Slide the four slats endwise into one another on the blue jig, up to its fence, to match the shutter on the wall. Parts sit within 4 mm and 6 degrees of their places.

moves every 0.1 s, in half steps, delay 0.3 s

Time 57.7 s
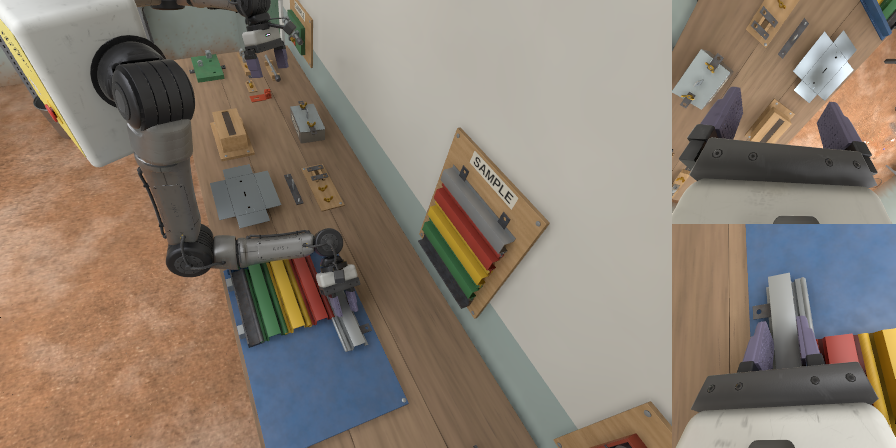C550 R518720363530558425407499462031e425684380 L459646512523592469439489422094e377615564

R479500551
R487500536
R491498523
R492498517
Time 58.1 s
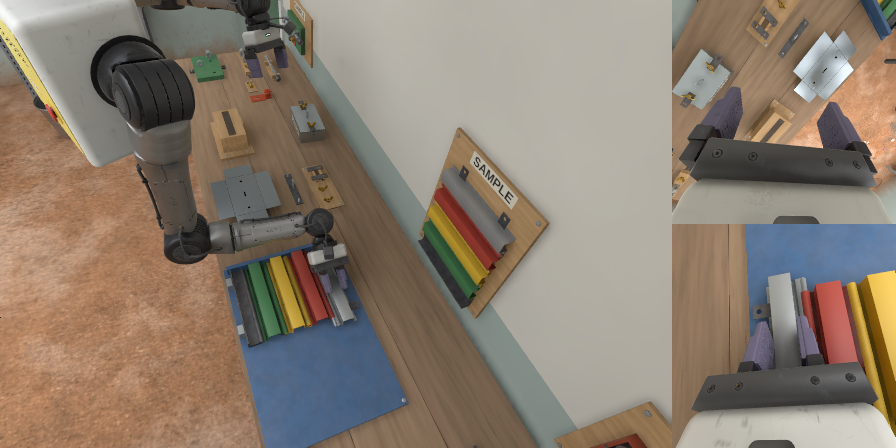C550 R512720378530558425407499462031e420685389 L459646512523592469439489422094e377615564

hold
hold
R499500506
hold
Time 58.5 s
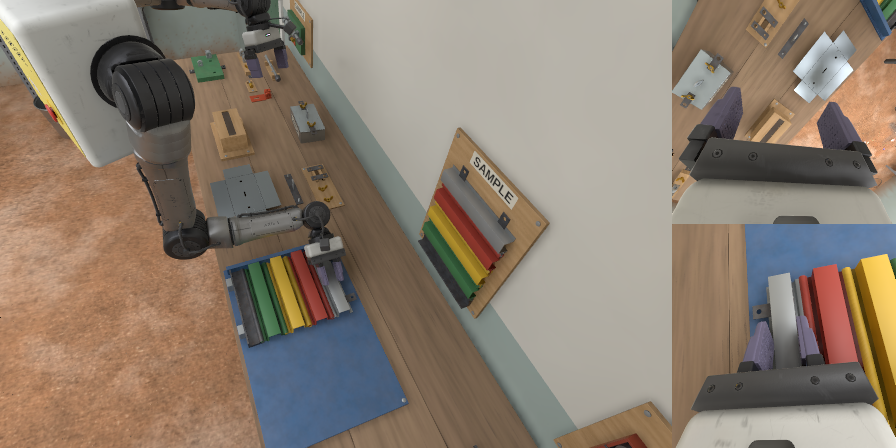C550 R510720383530558424407499463031e419685392 L459646512523592469439489422094e377614564

R499502506502498500515
hold
hold
R499500506500500502500
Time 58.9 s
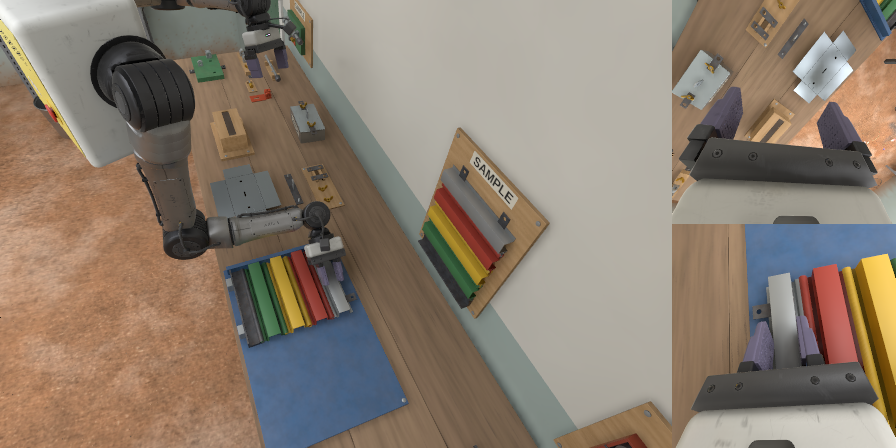C550 R510720383530558424407500463031e419685393 L459646512523592469439489422094e377615564

hold
hold
hold
hold
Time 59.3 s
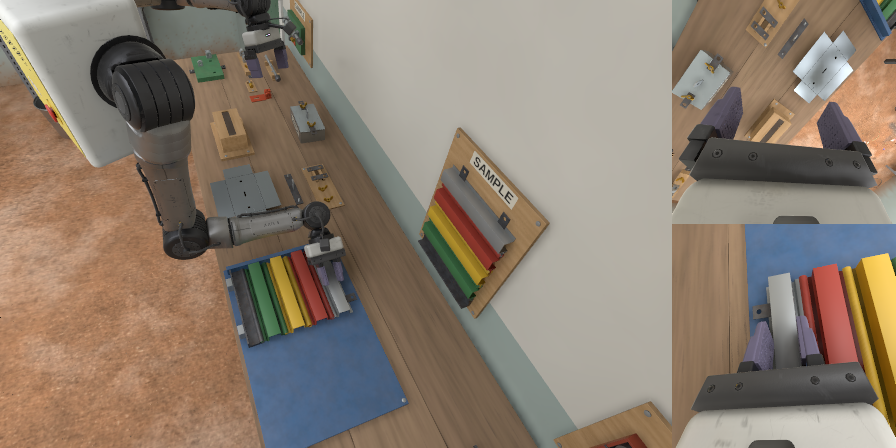C550 R510720383530558424407499463031e419685393 L459646512523592469439489422094e377615564

hold
hold
R500498500
R500486500
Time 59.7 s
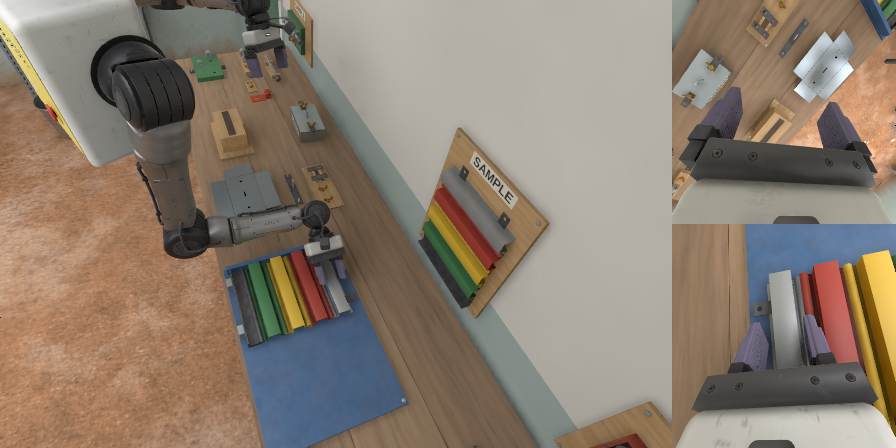C550 R510720384530559425407499462046e419685393 L459646512523592469439489421094e377615564

R500470498500500500540
R497446490500500500540
R495426476500500500540
R490424459500500500540
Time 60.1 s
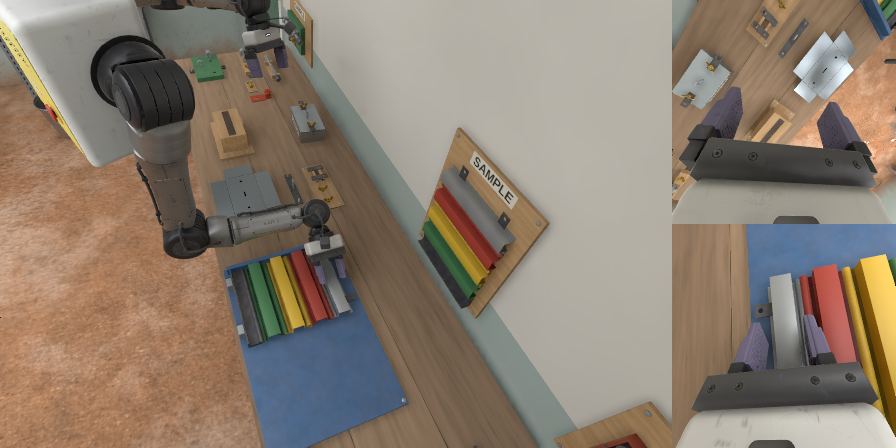C550 R510718383530559425407499462046e419685393 L459646512523592469439489422094e377615564

R486434445500500500535
R488454453
R492472469
R496486486
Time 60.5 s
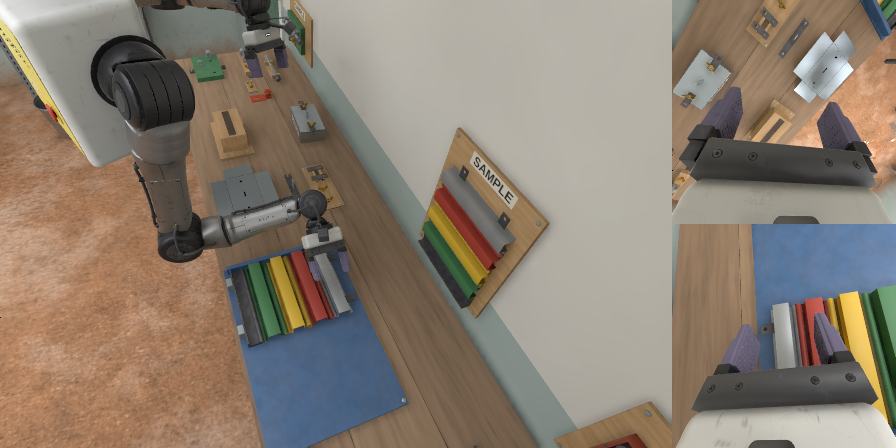C550 R508703377530559425407500462073e417684390 L459646512523592469439489422094e377615564

R499496496
hold
hold
hold
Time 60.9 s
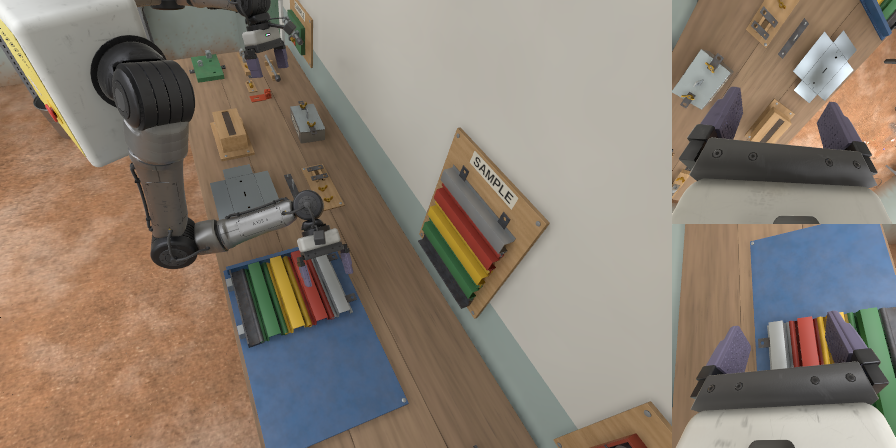C550 R507697371531559425408500462094e415684385 L459646512523592469439489422094e377615564

hold
hold
hold
hold
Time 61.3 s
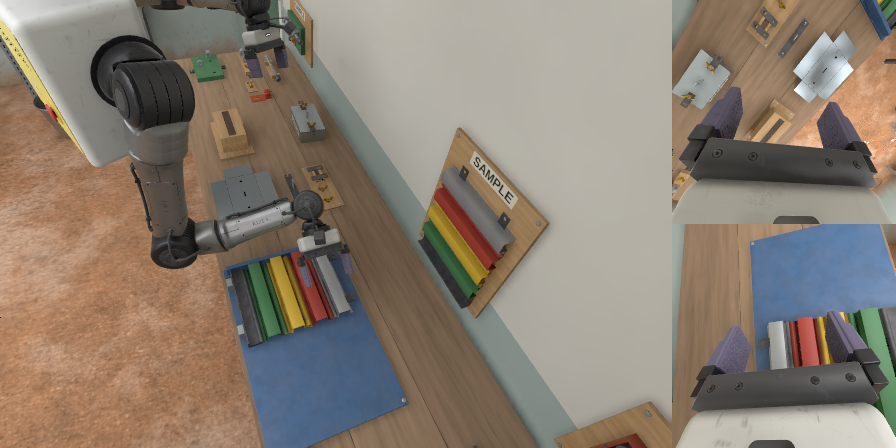C550 R507698371530559425407500462094e415684385 L459646512523592469439489422094e377615564

hold
hold
hold
hold
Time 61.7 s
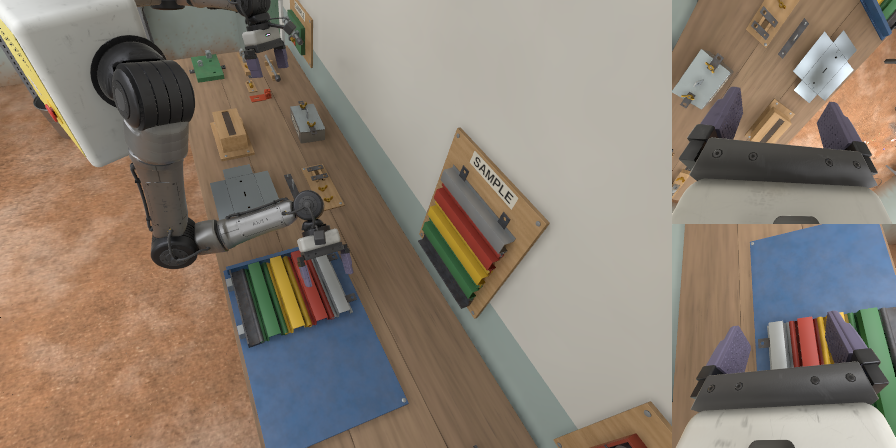C550 R507698371530559425407500462094e415684385 L459646512523592469439489422094e377615564

done
